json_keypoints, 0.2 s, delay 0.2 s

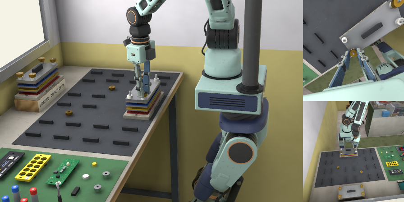R 306 88 108, 0 0 -100, -32 -95 0, 27. Base. Camera -194 1584 776, 27 -87 -41, -96 -28 -5
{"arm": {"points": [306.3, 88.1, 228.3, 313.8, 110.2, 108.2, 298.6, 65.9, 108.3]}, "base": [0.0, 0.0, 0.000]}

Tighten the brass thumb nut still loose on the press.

{"arm": {"points": [306.1, 87.1, 227.3, 315.1, 114.1, 107.2, 296.7, 60.1, 107.3]}, "base": [0.2, -0.1, 0.000]}
